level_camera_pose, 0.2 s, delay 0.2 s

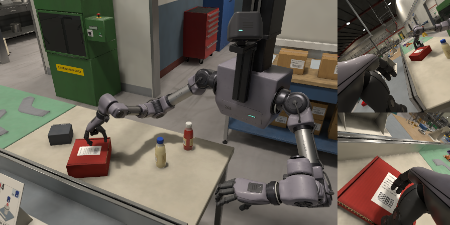R -372 828 1187, 15 99 -2, -99 15 -8, 60, tips 15 9 124, 24 84 125, 5 85 125, -11 40 66, -27 37 59. L 193 679 643, -39 89 24, 85 44 -30, 66, tips 15 -6 124, 24 -87 126, 5 -87 125, -14 -87 122, -36 -87 109. Base. Camera 966, 0 49 87, 100 1 0
R407707547515599498401515492060t500500500i500500500m500500500r500500500l500500500 L548670411461589524585544470066t500500500i500500500m500500500r500500500l500500500 B500500500

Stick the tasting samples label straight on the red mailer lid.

R411710547515599499402515492060 Lt500499500m500501500r500501500l500499500
